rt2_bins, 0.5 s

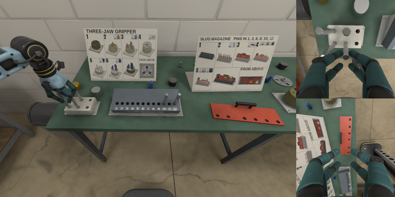R 459 -502 347, 8 -1 -100, -99 10 -9, 26, tips 19 -21 131, 19 21 131, -19 21 131, -19 -21 131. L 485 352 140, 0 0 -100, -1 -100 0, 12, tips 19 15 131, 19 -14 131, -19 -14 131, -19 15 131. Base. Head 0 50. Camera 131 -1 555, 64 0 -77, 0 -100 0

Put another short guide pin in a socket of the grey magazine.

0 128 128 128 128 128 128 195 128 128 128 128 128 128 128 128 128 128 128 128 128 128 128 128 128 128 226 128 130 128 128 126 128 128 133 128 128 124 128 128 128 128 128 128
